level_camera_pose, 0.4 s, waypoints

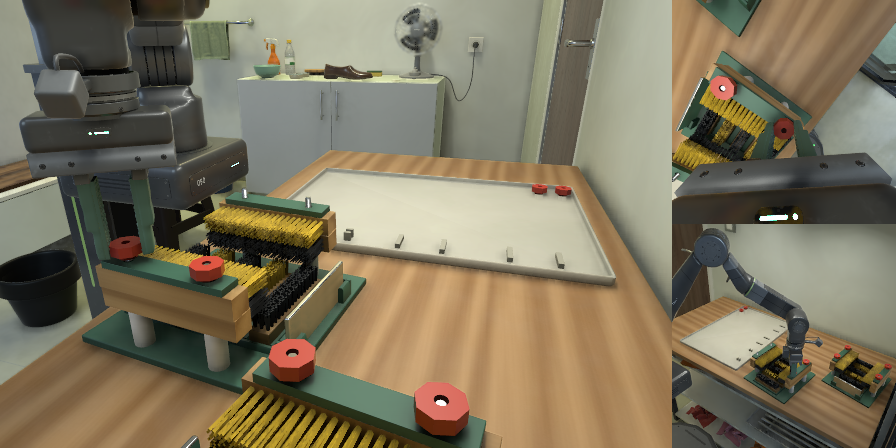R -199 179 396, 0 100 0, -95 0 -31, 27. Base. Camera 301, 0 38 92, 100 1 0
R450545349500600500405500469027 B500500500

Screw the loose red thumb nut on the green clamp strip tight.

R450545349501600500413500550016
